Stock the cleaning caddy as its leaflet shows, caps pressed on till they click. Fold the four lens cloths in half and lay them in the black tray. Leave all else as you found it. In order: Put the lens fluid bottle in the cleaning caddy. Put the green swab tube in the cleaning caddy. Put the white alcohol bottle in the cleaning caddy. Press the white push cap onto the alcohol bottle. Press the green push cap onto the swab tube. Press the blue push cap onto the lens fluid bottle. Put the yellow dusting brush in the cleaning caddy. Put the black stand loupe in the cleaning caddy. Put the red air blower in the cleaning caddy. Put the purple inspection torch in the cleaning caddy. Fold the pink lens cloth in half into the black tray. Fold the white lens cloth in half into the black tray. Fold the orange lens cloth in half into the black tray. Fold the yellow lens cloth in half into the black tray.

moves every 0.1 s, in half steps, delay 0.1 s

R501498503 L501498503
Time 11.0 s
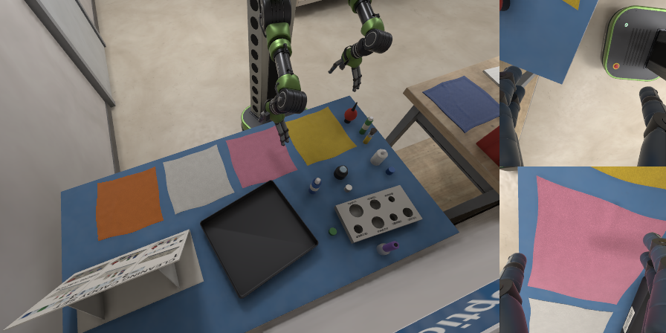C562 R518702400500600500565500424126t500425646i512574647m488574647e520626471 L603702472500600500434500575126t500575645i512426647m488426647e604625542

L502498501498502499500
R501496498499498497500 L504496500496504500500
R502492496498496495500 L508496497491506500500
R501490492497494492500 L512494497487508501500
R501488492496492489500 L515492496485510500500
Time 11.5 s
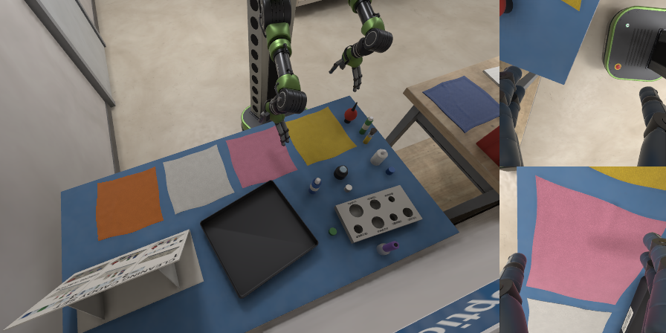C562 R518702399502600500566498425126t500425646i512574647m488574647e519626470 L604702471500600497436502577126t500575645i512426647m488426647e604626543

R503488488494492489500 L518490495482512501500
R503486488493490486500 L520486494480514500500
R503482484493488486500 L523484493478518499500
R502478481491486485500 L525480493475520498500
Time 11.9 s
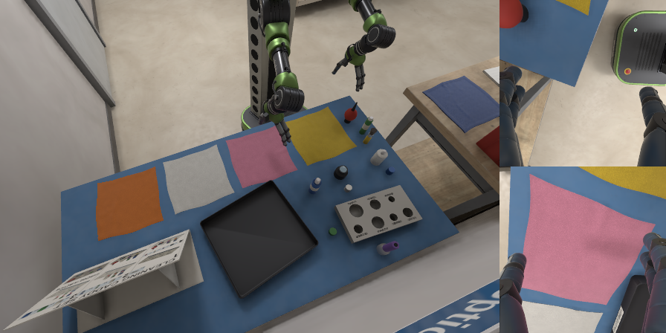C562 R519700397509600497570491429126t500425646i512574647m488574647e518626471 L607700469499599486442511581126t500575645i512426647m488426647e604627547

R503476479492486483500 L528476495473522497500
R502474477490484483500 L530470496471524496500
R500470476488482482500 L534464497470528493500
R498466475487480481500 L534460502468530493500
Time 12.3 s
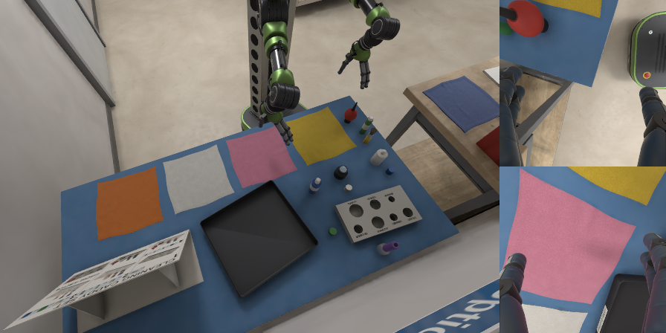C562 R519696393520598493575481436126t500425646i512574647m488574647e517626471 L612696467498596471454525585126t500575645i512426647m488426647e604629554

R497466477486478483500 L533458504469532491500
R495464476486478483500 L532456507472532490500
R494462478485478485500 L533454510473532488500
R494460478484478486500 L532452512475532487500
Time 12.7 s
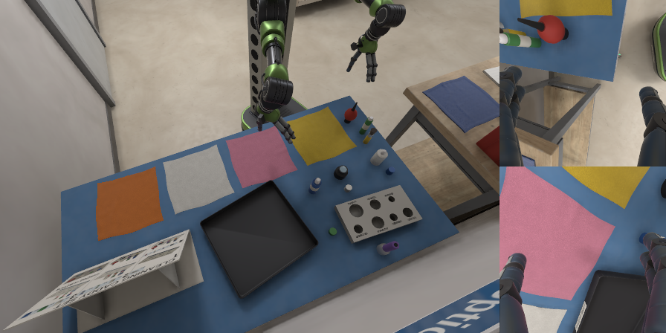C562 R519691388530595489579469447126t500425646i512574647m488574647e516626472 L617689467496590457469540586126t500575645i512426647m488426647e603631560

R492460479484476486500 L530452516478532486500
R491460481483476488500 L530450517479532484500
R488460482483476490500 L529450519481532483500
R488458484483476490500 L529450524482532481500
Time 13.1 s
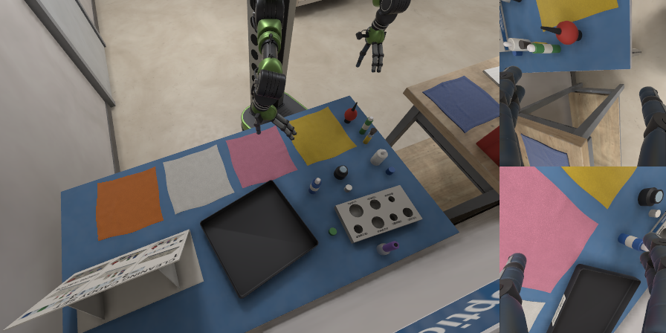C562 R518684384540590485583457463126t500425646i512574647m488574647e514626472 L623680469493583444493555583126t500575645i512426647m488426647e602632568

R488458484482476492500 L527450527485532480500
R485456485482476492500 L528452530487532481500
R484456486481478494500 L528452530489532480500
R481456487480478496500 L528454532492530479500
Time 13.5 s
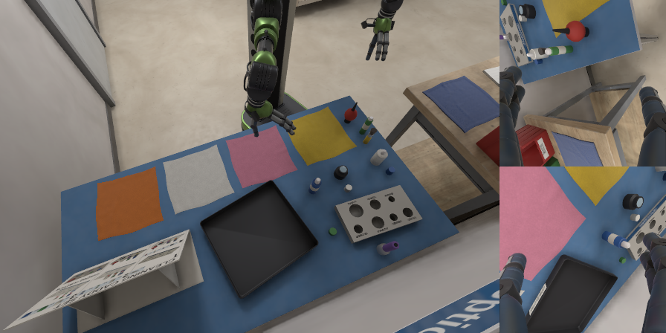C562 R516677380547586482584450480126t500425646i512574647m488574647e512627473 L628672473490578439515562577126t500575645i512426647m488426647e600632574

R481456489479476497500 L529454534493530477500
R480456491481476498500 L528456536494530478500
R480456491480476500500 L529456539497530477500
R477454492479476502500 L529460539499530478500
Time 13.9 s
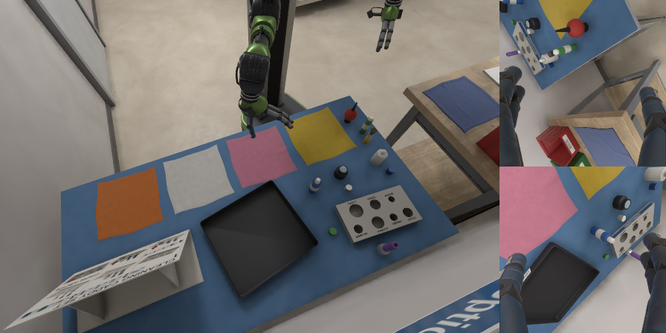C562 R513669378551583479585447498126t500425646i512574647m488574647e511627474 L633664478489577437537562570126t500575645i512426647m488426647e599632578

R477454492479476502500 L528460541502530477500
R474454495479478504500 L530462542503528477500
R474454495481478505500 L529464543506528476500
R473456497480478506500 L530466546508526477500
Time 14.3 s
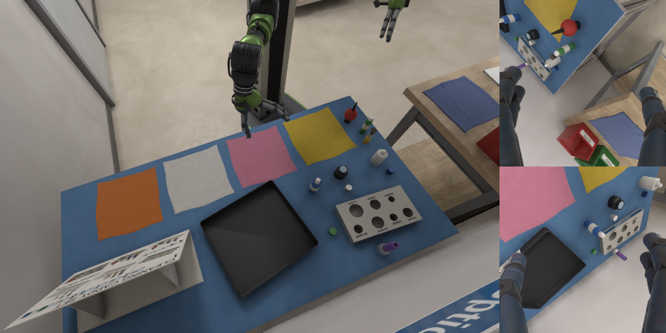C562 R509662376553581477585449517126t500425646i512574647m488574647e509627475 L638657485489579440556555562126t500575645i512426647m488426647e597632580

R473454497480478506500 L532468547508526477500
R473454497479478508500 L534468548510526476500
R470454498478478510500 L533468549512526477500
R470454500479478513500 L532470551516524479500
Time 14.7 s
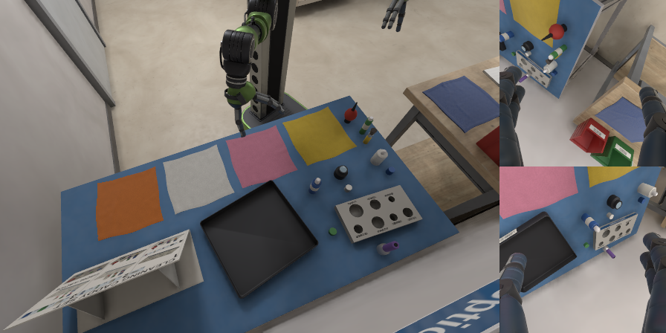C562 R504654375553581474583456533126t500425646i512574647m488574647e508627476 L643652493491584446573543554126t500575645i512426647m488426647e596632582

R469454502479480513500 L534472552518522479500
R468454503479480513500 L533472554518522479500
R468454503479480513500 L535472555520522480500
R466454503480480515500 L534472557521520481500
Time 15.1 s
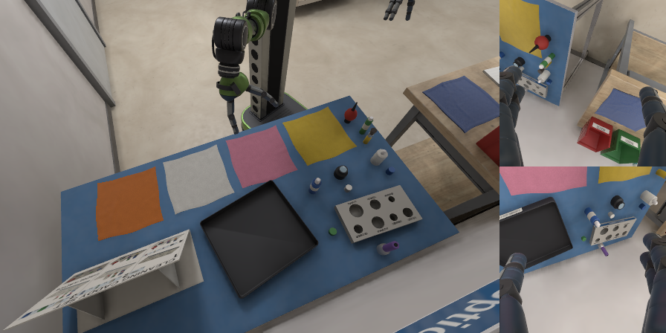C562 R498647375551581470581467549126t500425646i512574647m488574647e507628477 L649647502495590456584528547126t500575645i512426647m488426647e596632582

R467454505479482517500 L535472559521520481500
R467454505479482517500 L533474558523518482500
R469458506481484518500 L531474558522516484500
R471460507482486516500 L528476551522514486500
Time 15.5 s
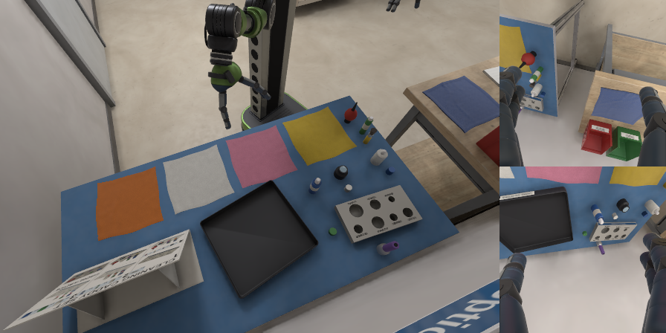C562 R492639375546582466577482561126t500425646i512574647m488574647e506628478 L655642511500595469591513539126t500575645i512426647m488426647e596632582

R472464505485488515500 L525476548521512487500
R475466507487490514500 L522480545520510489500
R478470506487490514500 L519482541517510490500
R480474506488492512500 L516484538514508493500
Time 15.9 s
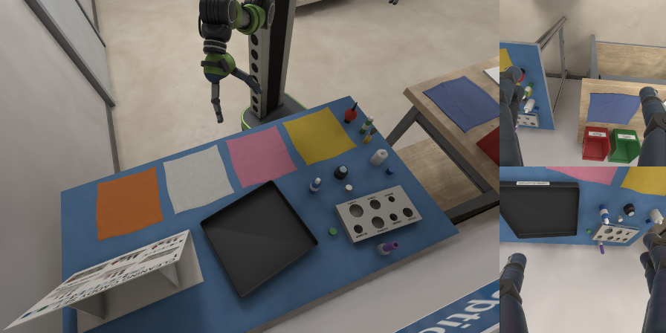C562 R488633375541583462574494567126t500425646i512574647m488574647e505628479 L659639520505598481594501533126t500575645i512426647m488426647e596632581

R482476505491494511500 L514484532513506495500
R487480505492496508500 L511488529511506494500
R489482504495496507500 L509490524511504496500
R494488504496496505500 L505494518
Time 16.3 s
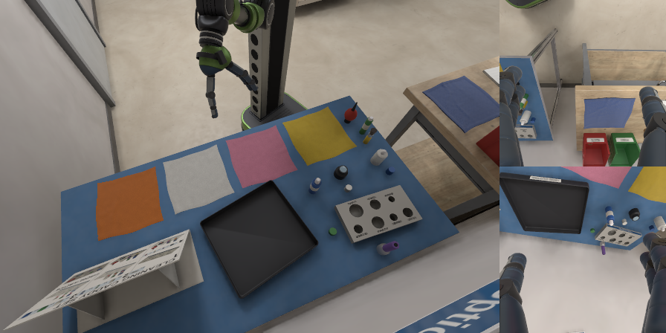C562 R485630375537583459571503570126t500425646i512574647m488574647e504628479 L662636525508599488596496529126t500575645i512426647m488426647e596632581

hold
R498496504 L502498505
R498498504
hold
hold
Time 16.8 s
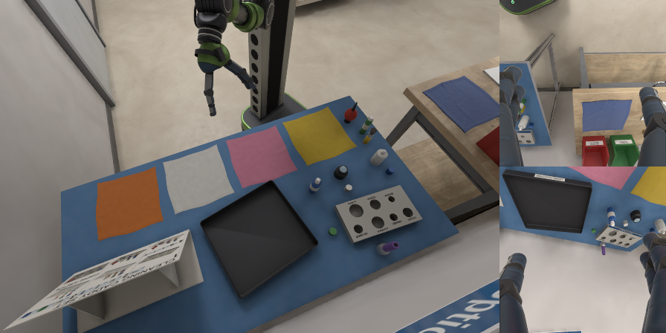C562 R484629376537583458570505571126t500425646i512574647m488574647e504628479 L663636526509599490596494528126t500575645i512426647m488426647e596632581

hold
hold
R500496504
R499496506 L499498506
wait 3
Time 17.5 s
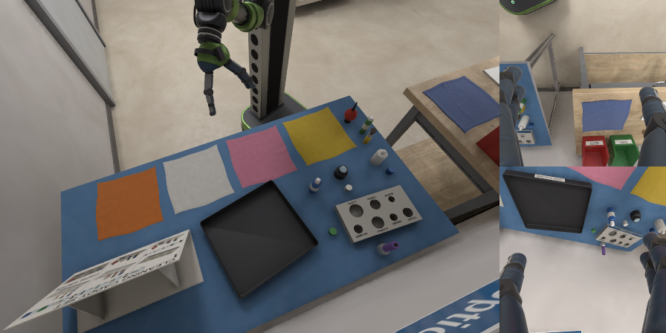C562 R484628376537583458570505571126t500425646i512574647m488574647e504628479 L662635527509599490596494528126t500575645i512426647m488426647e596632581

hold
hold
R501498503 B500495497
B499486492
B499477487
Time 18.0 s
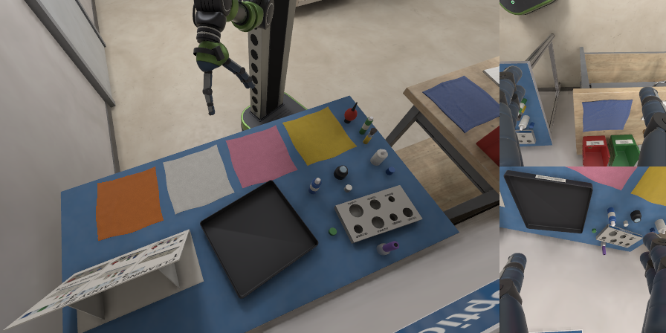C562 R482628376536583458571505571126t500425646i512574647m488574647e503628479 L662636526508599490596495528126t500575645i512426647m488426647e596632580

B499469482
B498461478
B497454474
B497449471
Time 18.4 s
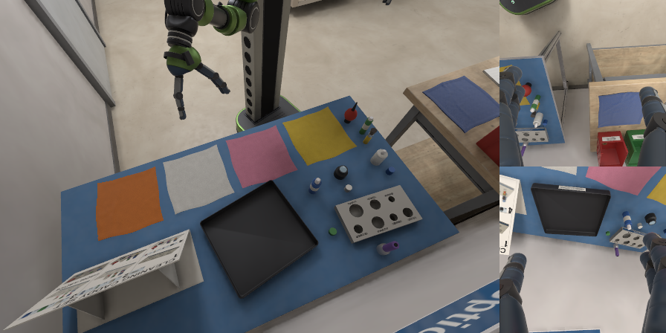C562 R456628370533583456575505566126t500425646i512574647m488574647e484628471 L645636507508599489598495521126t500575645i512426647m488426647e583632566

B497445468
B496442467
B496441466
B496440466
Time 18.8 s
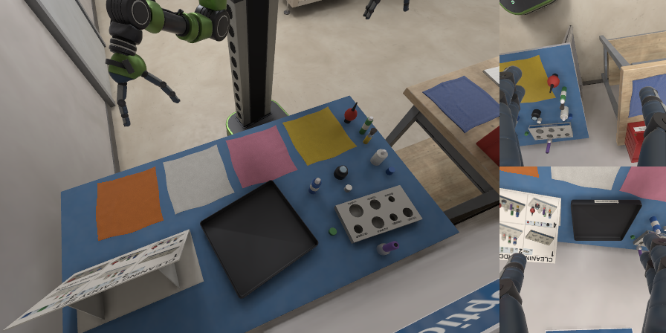C562 R417628365529583453581505558126t500425646i512574647m488574647e455628463 L620636482507599489599494511126t500575645i512426647m488426647e564632547

B497441466
B497443467
L502500502 B497447469
B497452472
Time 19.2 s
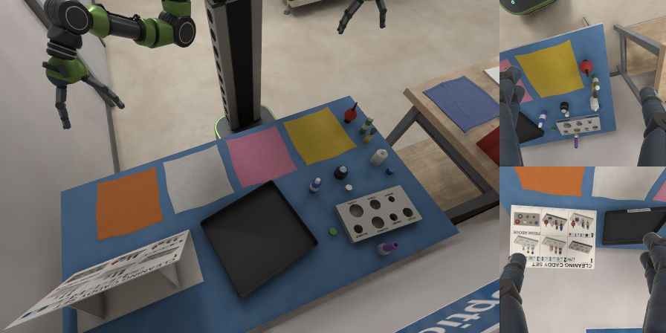C562 R378629363524583450587504549126t500425646i512574647m488574647e426628457 L591635460506599488600494501126t500575645i512426647m488426647e542632530

B497459476
B498466480
B499473485
B500482490
